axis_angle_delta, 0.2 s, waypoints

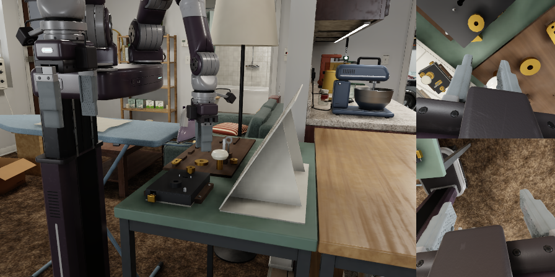R 189 -477 248, 1 1 -100, 0 -100 -1, 94. L 340 -103 102, 0 -1 -100, -52 85 -1, 38. Base. Camera 532 -983 352, -19 95 -25, 98 20 1

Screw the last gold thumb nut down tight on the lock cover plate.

right position: 0.0 0.0 0.0
left position: 1.4 2.5 0.1; rotation: 0.02 0.01 1.00 24.5
base: 0.0 0.0 0.0
